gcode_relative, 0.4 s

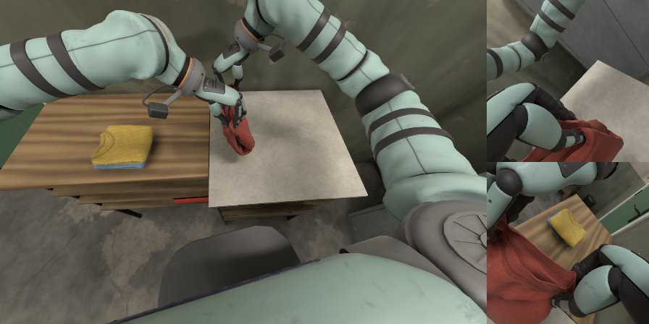R 515 -84 193, -1 -7 -100, 15 99 -7, 1, tips 12 28 105, 17 42 105, 4 41 107. L 409 -69 192, -3 -17 -98, 15 97 -17, 2, tips 12 -30 105, 17 -45 106, 4 -46 105. Base. Head -14 52. Camera 153 -21 485, 45 -15 -88, -24 -97 4

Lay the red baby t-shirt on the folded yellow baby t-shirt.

T1 G91 G1 X0.4 Y1.0 Z-0.1 A0.0 B0.0 C0.0 S0.0
T2 G91 G1 X0.4 Y1.0 Z-0.1 A0.0 B0.0 C0.0 S0.0
M100 (base) 10.7 119.4 -0.1
